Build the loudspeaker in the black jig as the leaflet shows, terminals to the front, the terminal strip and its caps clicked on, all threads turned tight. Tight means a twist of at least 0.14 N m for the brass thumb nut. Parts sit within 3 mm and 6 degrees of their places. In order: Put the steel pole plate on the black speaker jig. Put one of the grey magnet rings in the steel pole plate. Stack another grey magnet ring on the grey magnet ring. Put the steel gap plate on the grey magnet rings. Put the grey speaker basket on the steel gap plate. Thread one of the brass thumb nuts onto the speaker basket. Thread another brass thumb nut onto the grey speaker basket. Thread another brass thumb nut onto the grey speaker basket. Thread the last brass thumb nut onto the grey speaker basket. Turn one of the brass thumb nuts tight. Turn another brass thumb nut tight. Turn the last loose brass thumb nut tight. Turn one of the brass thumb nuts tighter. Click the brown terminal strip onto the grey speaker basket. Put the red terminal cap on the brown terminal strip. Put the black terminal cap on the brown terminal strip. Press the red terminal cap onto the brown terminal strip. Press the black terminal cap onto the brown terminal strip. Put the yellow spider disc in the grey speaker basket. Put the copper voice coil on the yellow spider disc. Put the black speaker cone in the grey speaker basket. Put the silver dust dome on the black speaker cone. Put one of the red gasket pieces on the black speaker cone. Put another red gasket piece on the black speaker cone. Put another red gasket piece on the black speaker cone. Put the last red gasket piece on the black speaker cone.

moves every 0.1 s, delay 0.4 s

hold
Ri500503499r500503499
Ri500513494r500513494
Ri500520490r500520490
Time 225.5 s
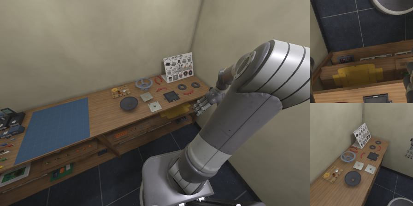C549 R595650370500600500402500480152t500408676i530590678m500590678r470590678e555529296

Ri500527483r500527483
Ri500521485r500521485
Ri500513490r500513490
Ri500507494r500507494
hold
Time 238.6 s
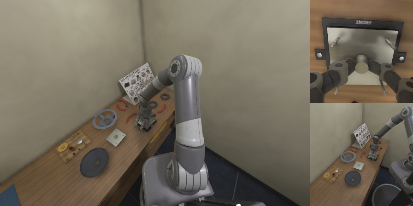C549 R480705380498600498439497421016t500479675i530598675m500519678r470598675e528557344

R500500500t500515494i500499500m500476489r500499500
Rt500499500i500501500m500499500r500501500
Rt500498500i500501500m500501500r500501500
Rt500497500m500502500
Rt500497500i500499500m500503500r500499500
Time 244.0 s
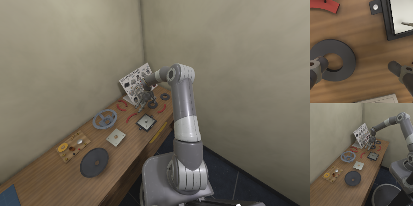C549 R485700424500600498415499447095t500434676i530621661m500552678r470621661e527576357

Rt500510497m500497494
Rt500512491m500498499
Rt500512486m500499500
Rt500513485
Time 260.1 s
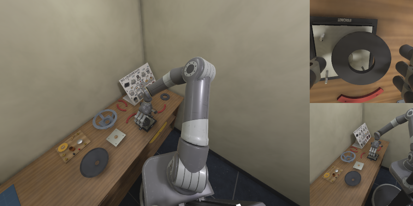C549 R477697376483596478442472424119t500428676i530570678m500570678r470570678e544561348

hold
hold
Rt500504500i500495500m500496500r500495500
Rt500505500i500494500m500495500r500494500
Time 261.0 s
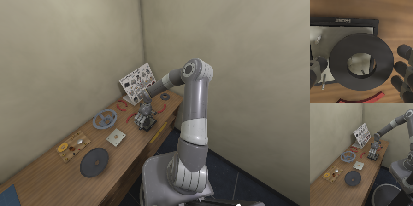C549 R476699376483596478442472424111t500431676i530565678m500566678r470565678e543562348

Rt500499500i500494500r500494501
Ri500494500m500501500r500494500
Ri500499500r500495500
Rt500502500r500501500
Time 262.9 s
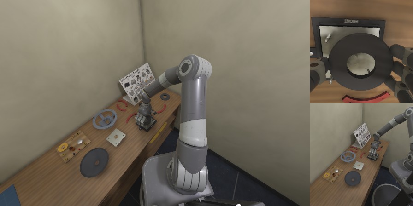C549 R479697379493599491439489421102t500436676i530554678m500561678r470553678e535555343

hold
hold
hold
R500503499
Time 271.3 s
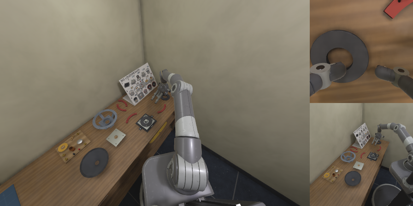C549 R521707457500600499423499436040t500466660i530624657m500529659r470623658e538603366

Rt500505498i500496504m500489496r500496504
Rt500502500i500500501m500501500r500498501
Rm500503501r500500499
Rr500502498
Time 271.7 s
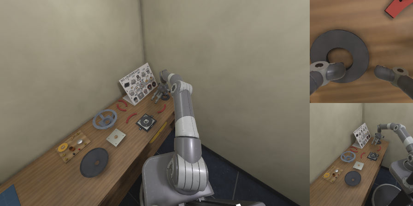C549 R521707457500600500423500436041t500465659i530625656m500530660r470625656e538603366

hold
hold
hold
hold
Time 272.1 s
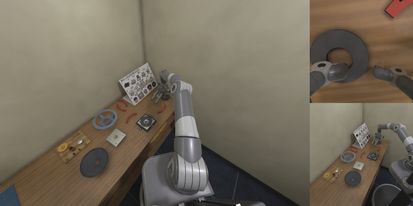C549 R521707457500600500423500436038t500468658i530624658m500529660r470623658e538603366

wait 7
R500508499
R500515499
R500517499
R500513500
R500507500
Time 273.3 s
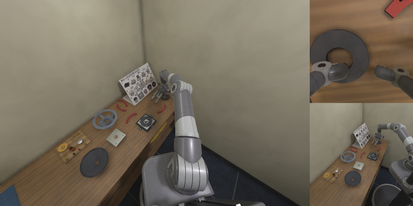C549 R521707457500600500423500436039t500468658i530623658m500530660r470625657e538603366

hold
hold
hold
R501500500t500506500m500496500
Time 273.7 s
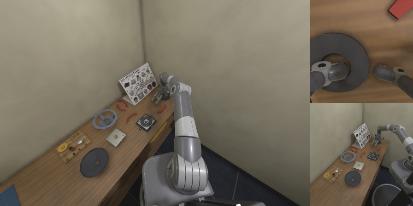C549 R521714456500600499423500436039t500468658i530623658m500530660r470625657e537607367

Rt500507500m500495500
R500500500m500495500
Rm500495500
Rm500495500
Rt500497499m500495500
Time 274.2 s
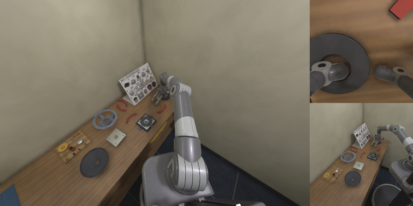C549 R521714457500600500423500436035t500470658i530623658m500529660r470625657e537607367

Rm500495500
Rt500502498i500501499m500495498r500499501
Ri500499500r500496503
Rt500505499i500498501m500496498r500495504
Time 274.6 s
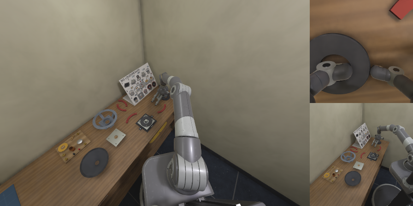C549 R521714457500600500423500436025t500474658i530623658m500522660r470625657e537607367

Rm500496498r500495504
Ri500502498r500497503
Ri500504497m500495498
hold
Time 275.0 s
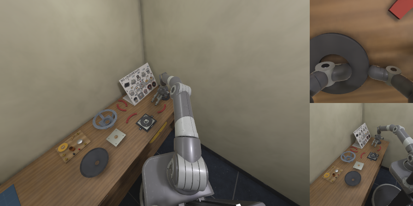C549 R521714457500600500423500436023t500474657i530619662m500520660r470621660e537607367

R500500500r500498501
hold
R500499500
hold
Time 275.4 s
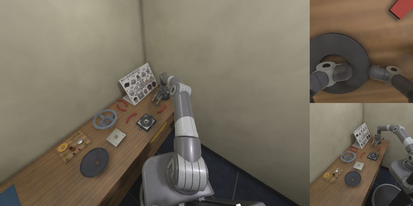C549 R521714457500600500423500436023t500474658i530618663m500521660r470619662e537607367

R500498500
Rt500505498i500499500m500494498r500500501
R501498500i500499501m500493497r500499501
R500497500
R500497500t500506497i500501499m500491496
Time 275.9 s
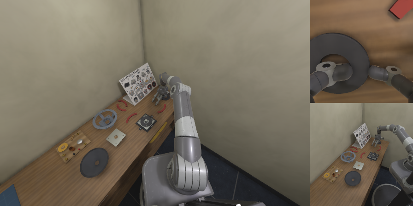C549 R521713457500600500423500436023t500474658i530621661m500520660r470617663e537607367

Rt500507497m500490496r500498501
R500498500
R500497500t500508496i500498502m500488495r500497502
Rt500509496i500496503m500487494
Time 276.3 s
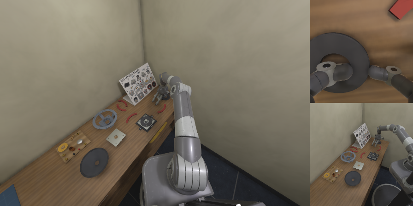C549 R521713457500600500423500436022t500474658i530618663m500520660r470616664e537606367

R500498500
R500498500t500510495i500499501m500486494r500498502
R500497500t500511494i500498501m500485493r500498502
R500497500
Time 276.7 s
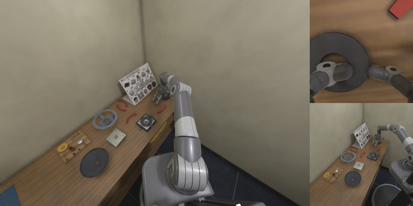C549 R521712457500600500423500436022t500474659i530616664m500520660r470613666e537606367

R500497500t500512493i500499500m500484492r500497501
R500496500t500513493i500496502r500498501
R500494500t500513492i500495503m500483491r500498501
R500487499
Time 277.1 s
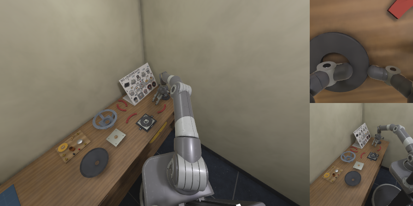C549 R521712457500600499423500436022t500474659i530612667m500520660r470611668e537606367

R498480495t500514491i500497502m500482491r500498501
R490477482500499500500
R482481468499498501500t500515490i500497502m500481490r500497502
R476485460499497501500e509457486
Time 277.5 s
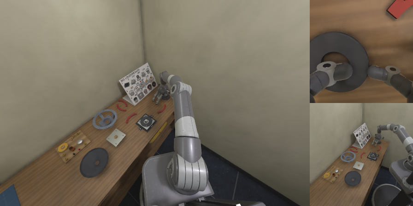C549 R521709456500600499423499436022t500474660i530609669m500519660r470608669e538604366

R475488456498496501500t500516490i500497502m500480490r500498502
R474488454498496501500t500517489m500479489r500498501
R474488454498497501500
R474489454498497501500t500518488i500498501m500478488r500498501
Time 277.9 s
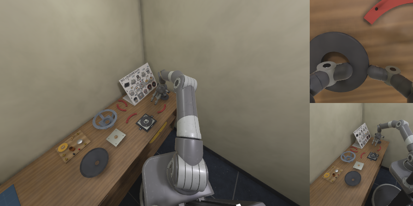C549 R514701445499600499425498434022t500474660i530606671m500519660r470606671e541587362

R474489455497497502500
R474489455497497502500t500519488i500497501m500477487r500498501
R474489454498496501500
R474489454498496501500t500520487i500498501m500475486r500497501
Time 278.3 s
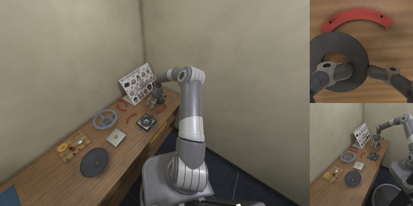C549 R503697425497600497428496430022t500474660i530604672m500519660r470603672e541571354

R474489455498497501500
R474489455498497502500t500521486i500498501m500474486r500498501
R474489455498497502500
R474489454498497501500t500522485i500497501m500473485r500498501
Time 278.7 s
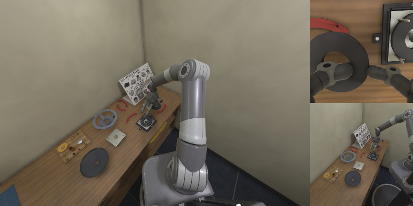C549 R491693404495600494432492427021t500474660i530600673m500519660r470601673e539560347

R474489455498496501500
R475494456498496502500t500522484i500498501m500472483r500497501
R477502459498497502500
R485512473i500498501r500498501
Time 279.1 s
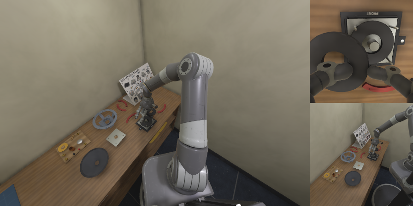C549 R480688384493599491436489424021t500474660i530598674m500519660r470599674e536552340

R493518489
R499514498
hold
R501499500500499500500
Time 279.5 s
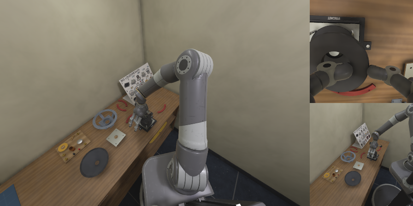C549 R470691367491599489440486422021t500474660i530596675m500519660r470596675e532549338

hold
R500499500
hold
hold
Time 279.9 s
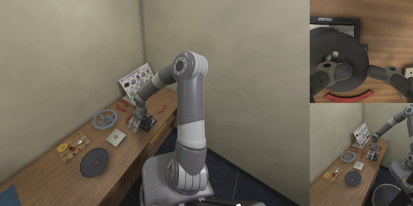C549 R470693367491599488440485421021t500474660i530595676m500519660r470596676e531551340

hold
R500504501501500499500
R500508500
R500510500502500499500t500523483i500499501m500472484r500499501
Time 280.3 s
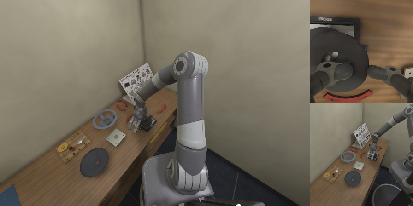C549 R470693367491599488440485421021t500474660i530595676m500519660r470596676e531551340

R501508501
R501504500
R500501500
hold
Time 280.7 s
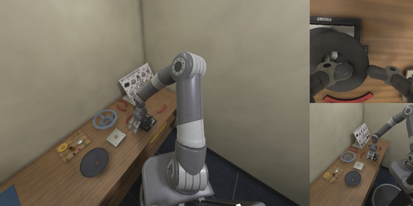C549 R470697367492599489440486421021t500474660i530595676m500519660r470596676e529552341

hold
R500500500t500517490m500477488
Rt500506497m500491497
Rt500499500m500501500
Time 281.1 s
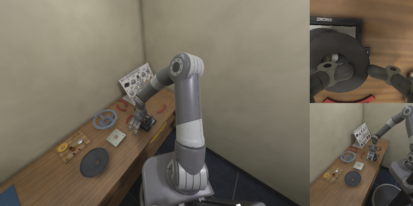C549 R470698367492599489440487421021t500475659i530594676m500520662r470595676e528553342

Rt500498500m500502500
Rt500496500m500504500
Rt500495500m500505500
Rt500492499i500515492m500510499r500515492
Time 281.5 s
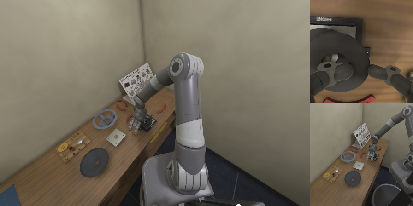C549 R470698367492599489440487421022t500475659i530594676m500520662r470595676e528553342

Rt500495499i500520489m500507499r500519489
Ri500522486m500504499r500518489
Ri500515489m500501499r500516489
Ri500510492r500512491
